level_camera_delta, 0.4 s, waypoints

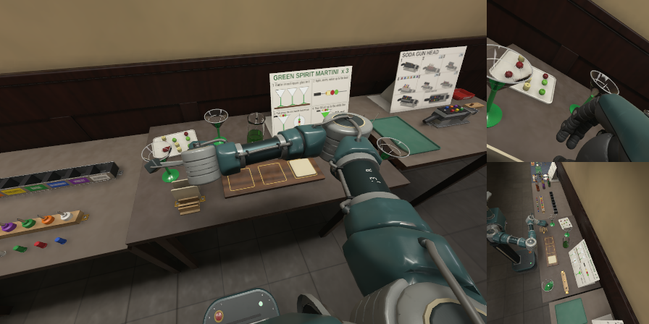R -150 438 361, -16 97 19, -16 -21 96, 15, tips 15 32 125, 24 61 125, 6 62 126, -10 40 66, -22 39 59. Base. Head -13 49. Camera 1413, 0 76 65, 100 0 0

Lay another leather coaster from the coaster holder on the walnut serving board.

R450512450494497485500t500500500i500500500r500500499l500500500 B501500500 E495496
